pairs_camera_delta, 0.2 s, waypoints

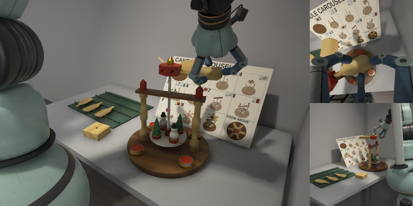R 149 -76 499, 23 57 79, 17 78 -60, 46, tips 0 -32 133, 25 13 131, -28 16 134. Base. Camera 399, 1 -92 -40

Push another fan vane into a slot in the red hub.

position x=+0 y=+0 z=+0 rotation rx=+0.4 ry=-2.4 rz=+1.4 grip=-15 thumb thumb_x=+0 thumb_y=+4 thumb_z=-2 index index_x=-3 index_y=-1 index_z=-1 middle middle_x=+4 middle_y=-4 middle_z=-2 | base forward=+0 left=+0 turn_left=+0.0
